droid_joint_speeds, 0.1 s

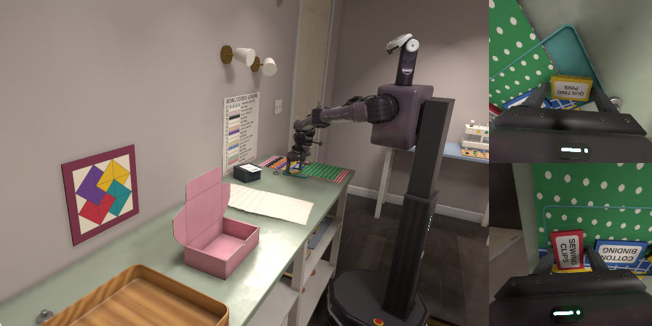R joints 80 11 -120 34 -56 19 99, 660 -188 842, 7 3 -100, -41 91 0, 62. L joints 76 -6 -108 36 -63 0 118, 610 4 841, 11 -3 -99, 30 95 0, 86. Torso joints 809. Base. Camera -395 1639 1517, 62 -72 -32, -75 -66 4

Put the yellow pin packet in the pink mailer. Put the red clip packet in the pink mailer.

[0.00, 0.00, 0.00, 0.00, 0.00, 0.00, 0.00, 0.53, 0.00, 0.02, 0.01, 0.04, 0.00, -0.01, 0.01, 0.36, 0.000, 0.000, 0.000, 0.00]
